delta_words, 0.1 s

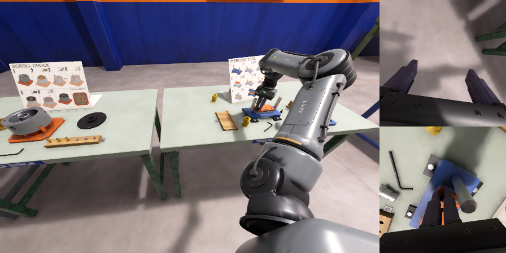R 425 441 648, 0 100 -1, -71 0 70, 11. L -356 762 -76, -15 94 30, 61 -16 78, 94. Base. Head -73 43. Camera 1397, 0 68 73, 100 0 0

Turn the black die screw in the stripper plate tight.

R right 1 tipaway 0 open 15 L right 0 B500500500 E501500
